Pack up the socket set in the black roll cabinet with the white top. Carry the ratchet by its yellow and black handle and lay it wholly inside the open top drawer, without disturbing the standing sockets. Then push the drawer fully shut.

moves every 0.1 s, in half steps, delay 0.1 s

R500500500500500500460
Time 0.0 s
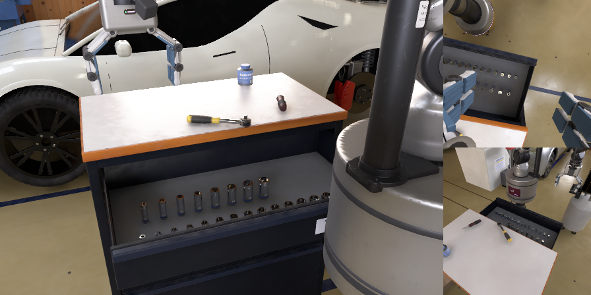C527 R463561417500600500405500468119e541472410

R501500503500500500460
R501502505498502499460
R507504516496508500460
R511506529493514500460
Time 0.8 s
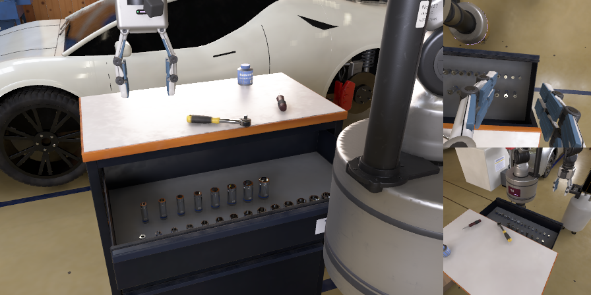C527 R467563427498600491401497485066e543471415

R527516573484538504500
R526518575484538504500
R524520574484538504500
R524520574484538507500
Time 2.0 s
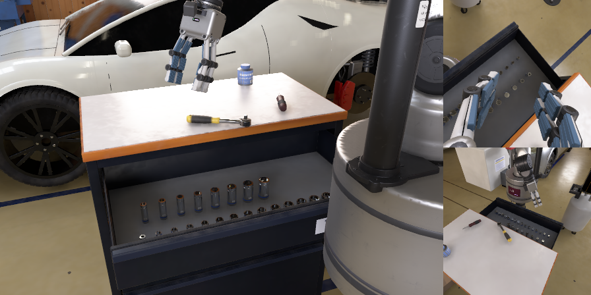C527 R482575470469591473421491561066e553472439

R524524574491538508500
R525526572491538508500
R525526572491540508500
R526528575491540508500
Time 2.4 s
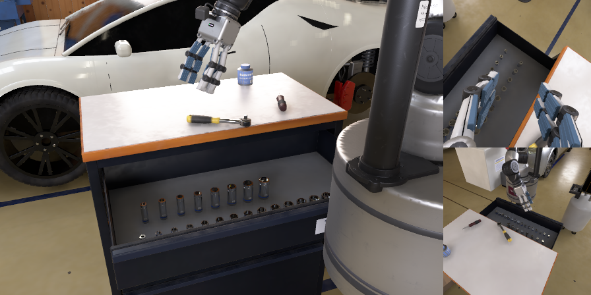C527 R486579484456587477440491580066e556475447

R526528575492540507500
R525530577493540508500
R525532577495540509500
R525532577495540509500
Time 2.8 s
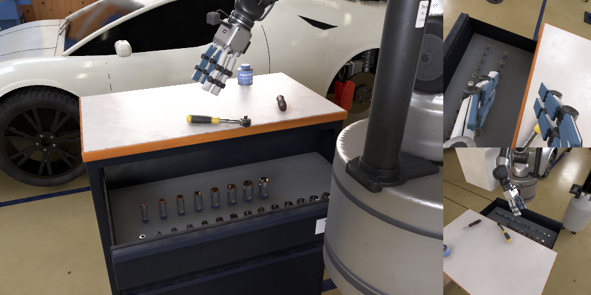C527 R491585499447583485464494593066e559478455

R527534578495540509500
R526536580495540509500
R527538578495540509500
R527538578496540507500
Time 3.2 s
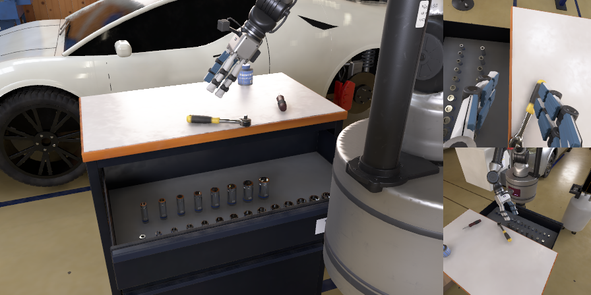C527 R497592515439579497491497600066e562483462

R525534568497534505500
R521528556497528505500
R513520538498520503500
R508512523499512502500
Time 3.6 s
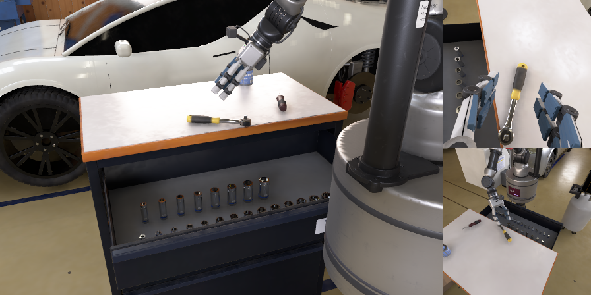C527 R501598526437577507511500599066e564489469

R504504509
R501502503500502500500
hold
hold
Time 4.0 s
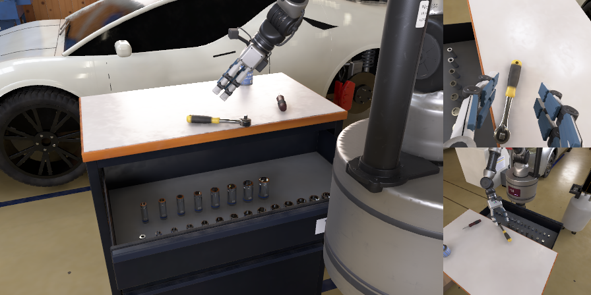C527 R502600529437577510517500599066e564491470

R501500498
R501500498
R497506501
R490518501
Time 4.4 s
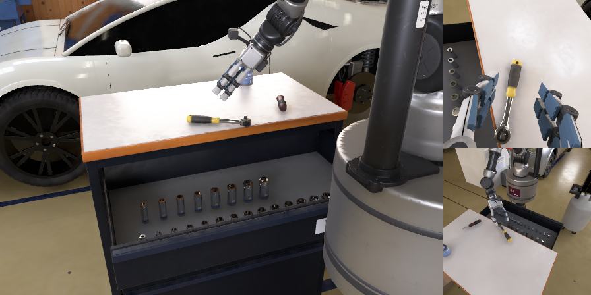C527 R502600529437577510517500599066e564490470

R478542501
R469562501502498501480
R467574502
R469574501500498500500
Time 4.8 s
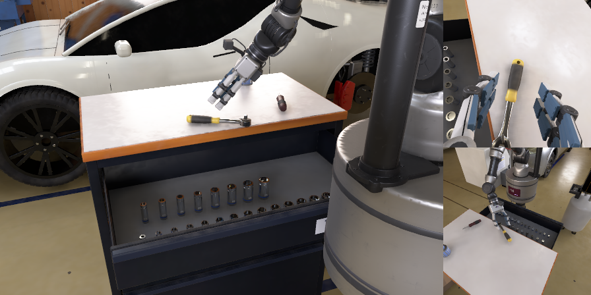C527 R498607529437577510516500599065e561496473

R479558500
R488540500
R496524500
R497512501
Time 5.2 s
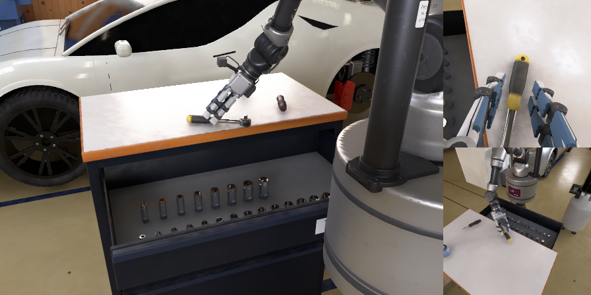C527 R494619529437577509515500599046e557505477

R499504502
hold
R500500500500500500460
R500500500500500500460
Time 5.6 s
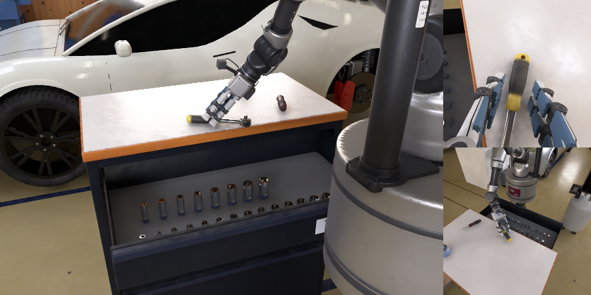C527 R494620530437577510515500599046e556506478

R500500500500500500460
R500500500500500500460
hold
hold
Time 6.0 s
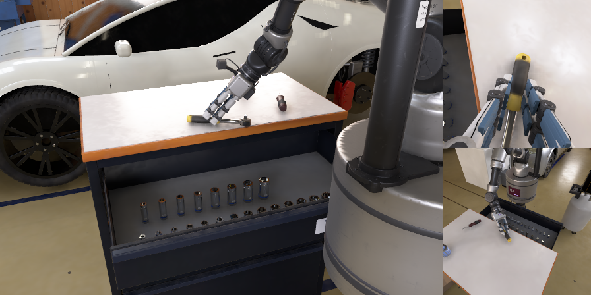C527 R493620530436577510515500599022e556506478

hold
hold
hold
R500496500
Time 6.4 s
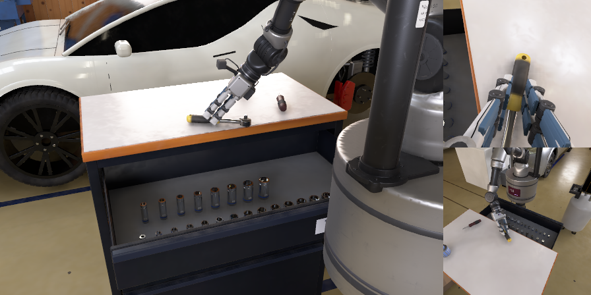C527 R493620530437577510516500599022e556506478

R500490500
R503472499
R505454499
R509440496
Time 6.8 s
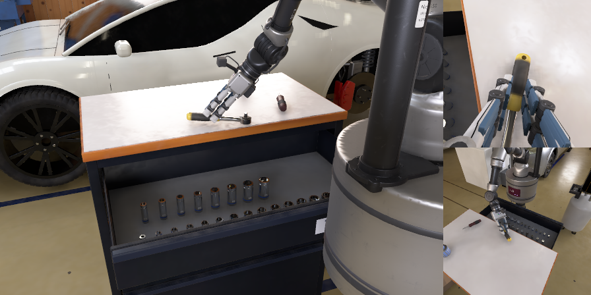C527 R494617530436576510515500599022e557505477

R510440494
R506456497
R504474498
hold
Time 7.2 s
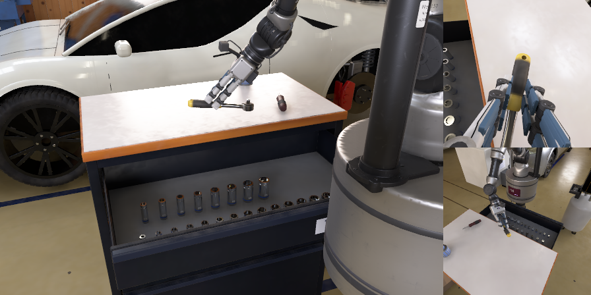C527 R495607529436577510515500599022e559497473

hold
hold
R502498501
R505498499
R515498495
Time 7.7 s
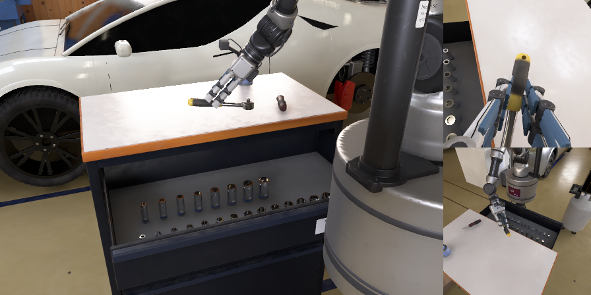C527 R495607529436576510515500599022e559496473

R538496487
R560496480
R586496471501502498500
R601498466
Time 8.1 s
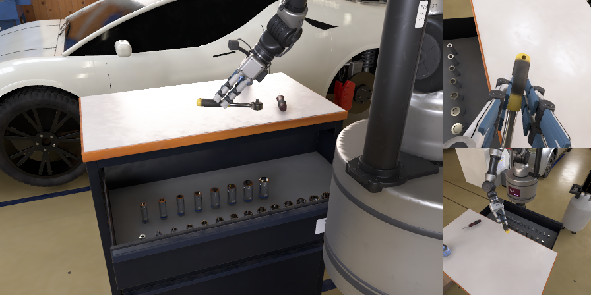C527 R502606527436576510515500599022e563493472

R610502462
R612508459498502499500
R611518460
R608528461
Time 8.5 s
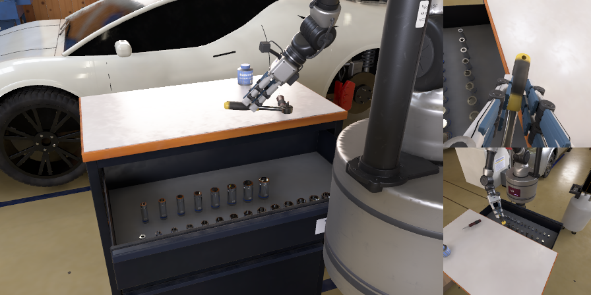C527 R525607519436576512517499598022e574487471

R602544464
R592558465498502499500
R577578471
R559590479499504497500
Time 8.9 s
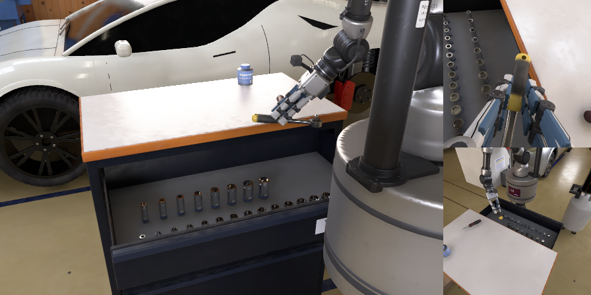C527 R544616512436576512518500598022e586489474

R540604486
R523608492
R512608495
R506604497
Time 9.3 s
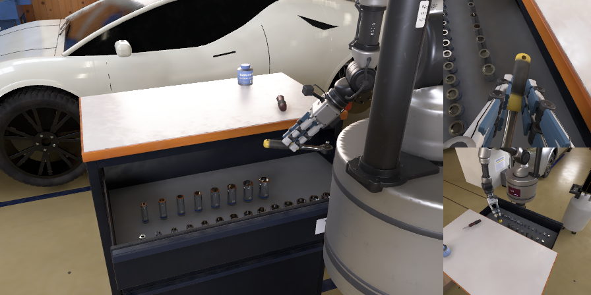C527 R551636509437576512519500598022e592504485

R503598499
R501588498
R500578500
R501566498
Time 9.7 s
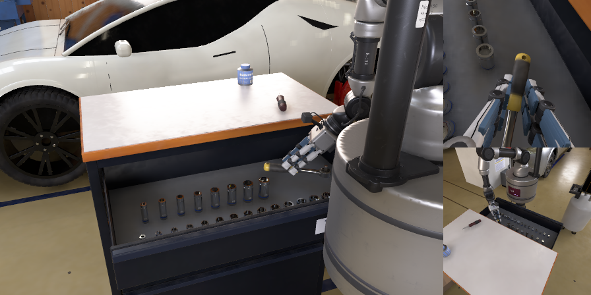C527 R552653509437576513519500598022e592523492

R502548501
R501534498
R501518498
R500508500500502500516
